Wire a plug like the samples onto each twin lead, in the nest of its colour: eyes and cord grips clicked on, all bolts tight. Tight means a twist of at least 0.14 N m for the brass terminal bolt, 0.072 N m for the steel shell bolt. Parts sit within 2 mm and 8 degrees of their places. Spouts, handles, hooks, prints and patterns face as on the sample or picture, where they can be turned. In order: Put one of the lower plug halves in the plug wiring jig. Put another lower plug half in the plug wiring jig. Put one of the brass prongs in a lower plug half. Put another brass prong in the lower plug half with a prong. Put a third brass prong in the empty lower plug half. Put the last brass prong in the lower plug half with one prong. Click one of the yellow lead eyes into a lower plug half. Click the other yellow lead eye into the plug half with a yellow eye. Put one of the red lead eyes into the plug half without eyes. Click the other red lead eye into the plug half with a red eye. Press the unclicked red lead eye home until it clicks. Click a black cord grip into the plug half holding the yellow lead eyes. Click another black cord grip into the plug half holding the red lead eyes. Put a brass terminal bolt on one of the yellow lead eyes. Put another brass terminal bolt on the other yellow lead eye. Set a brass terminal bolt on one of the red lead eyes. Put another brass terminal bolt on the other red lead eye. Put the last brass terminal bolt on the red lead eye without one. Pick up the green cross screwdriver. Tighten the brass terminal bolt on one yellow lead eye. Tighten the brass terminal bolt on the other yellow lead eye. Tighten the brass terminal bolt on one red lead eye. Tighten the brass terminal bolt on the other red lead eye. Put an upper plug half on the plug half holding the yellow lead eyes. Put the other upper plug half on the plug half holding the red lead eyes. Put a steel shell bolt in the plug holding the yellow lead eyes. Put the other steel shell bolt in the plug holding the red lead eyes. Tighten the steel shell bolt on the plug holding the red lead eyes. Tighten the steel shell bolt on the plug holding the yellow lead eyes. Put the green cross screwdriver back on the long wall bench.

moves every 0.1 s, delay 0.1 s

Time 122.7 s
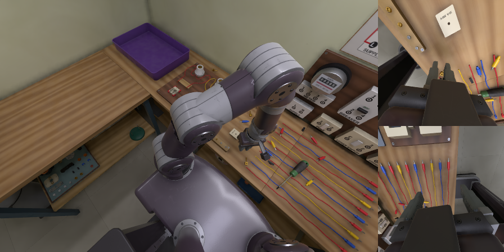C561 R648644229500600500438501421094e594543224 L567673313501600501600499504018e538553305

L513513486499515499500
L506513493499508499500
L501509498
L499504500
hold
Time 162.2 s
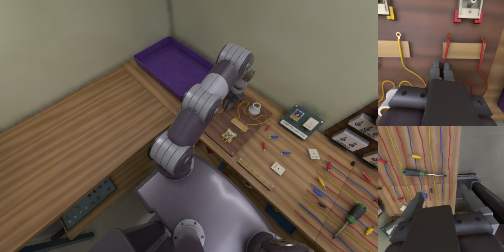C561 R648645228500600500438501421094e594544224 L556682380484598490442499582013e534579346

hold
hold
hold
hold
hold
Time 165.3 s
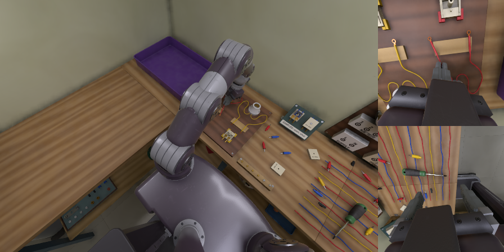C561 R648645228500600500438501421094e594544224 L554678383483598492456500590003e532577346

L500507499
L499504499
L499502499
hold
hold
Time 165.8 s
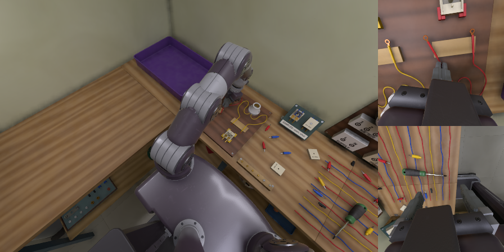C561 R648645228500600500438501421094e594544224 L554682383483598493456499590003e533579347

L499499500
hold
hold
hold
hold
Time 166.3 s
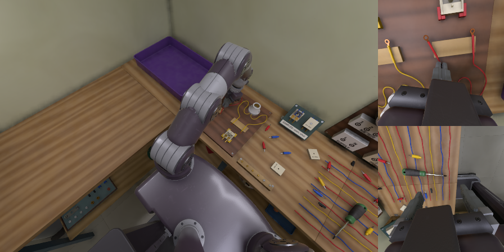C561 R648645228500600500438501421094e594544224 L554682383484598493456499590003e533579347

hold
hold
hold
hold
L499495500
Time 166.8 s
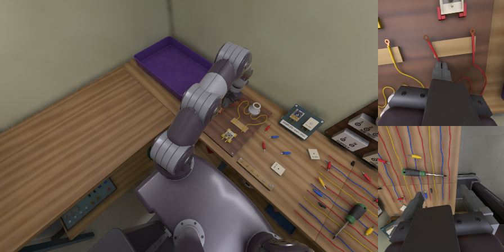C561 R648645228500600500438501421094e594544224 L554682383484598493456499590003e533579347

L498492501
L496494503
L495498503
L496502502
L498505501
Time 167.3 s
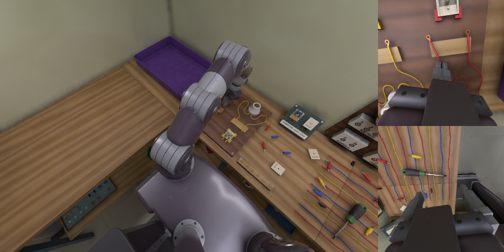C561 R648645228500600500438501421094e594544224 L552680384484598493456499590003e532578347

L499505500
L499502499500500500517
L499500499
hold
hold
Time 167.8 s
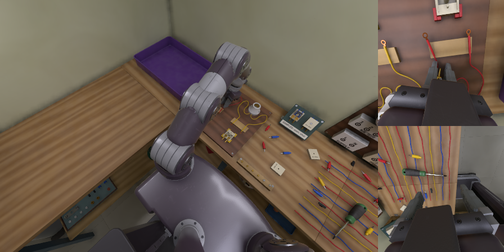C561 R648645228500600500438501421094e594544224 L552682384483598492456499590020e532579348

hold
hold
hold
hold
hold
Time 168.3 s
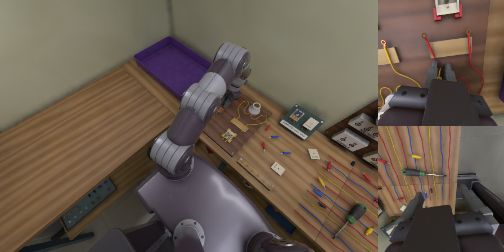C561 R648645228500600500438501421094e594544224 L552682384483598492456499590020e532579348

hold
hold
hold
L500495500500500499504
L500491500501500498500
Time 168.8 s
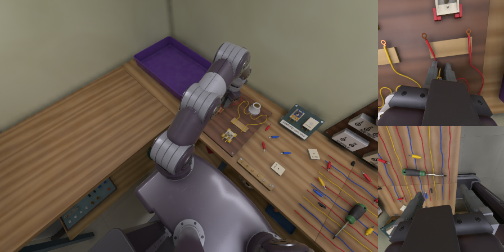C561 R648645228500600500438501421094e594544224 L552682384484598492456500590021e532579348

L499491500503500495500
L499494500505499492500
L499495499504499492500
L499497499502500494500
L500498500
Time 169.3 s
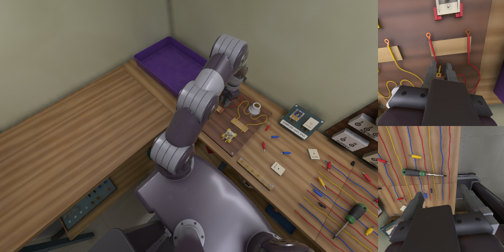C561 R648645228500600500438501421094e594544224 L552679385494600498455499589024e529573346

hold
hold
L499500499500499500485
hold
hold
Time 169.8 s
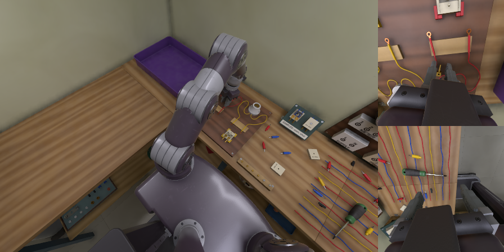C561 R648645228500600500438501421094e594544224 L553679385496600498454500589011e528572346

hold
hold
hold
hold
hold
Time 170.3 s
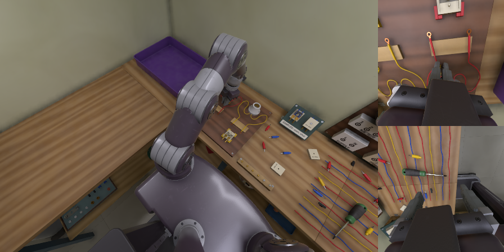C561 R648645228500600500438501421094e594544224 L553679385496600498454500589009e528572346

hold
hold
hold
L499504500501501499500
L499509499501501498500
L499510499
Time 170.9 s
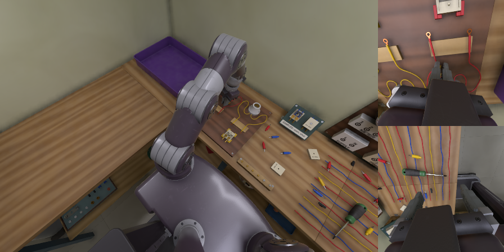C561 R648645228500600500438501421094e594544224 L553680385497600499455499589009e528572346

L499508500
L499504500
hold
L499502500500500500492
hold
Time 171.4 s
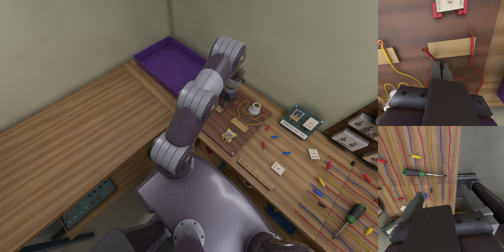C561 R648645228500600501438501421094e594544224 L553683385498600499455500589008e528574347

hold
hold
hold
hold
hold
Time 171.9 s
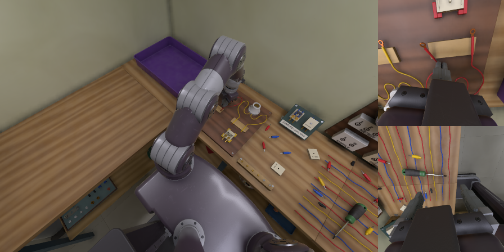C561 R648645229500600501438501421094e594544224 L553683385498600499455500589003e528574347

hold
hold
hold
L499495500
L497488499
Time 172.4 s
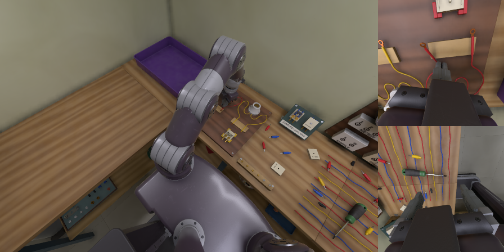C561 R648645229500600500438501421094e594544224 L553683385498600499455500589003e528574347

L488481493500497500500
L477477486500495500500
L463482478500492500500
L453490471500489500500
L449496469500489500500
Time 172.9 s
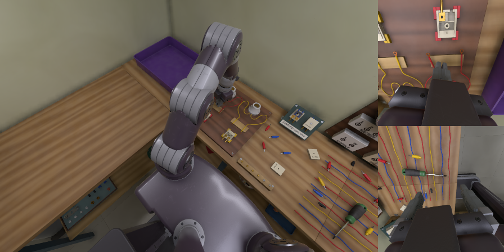C561 R648645228500600500438501421094e594544224 L540674377498600500447499585003e522563343

L451499470499489501500
L456500473499490501500
L462501477499492501500
L470503482500493501500
L477505486500495500500
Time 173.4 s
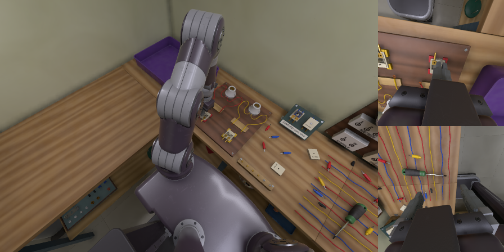C561 R648645228500600500438501421094e594544224 L517674363498600499432500574003e509554338

L488507492
L496507498500499501500
L499504500
hold
hold
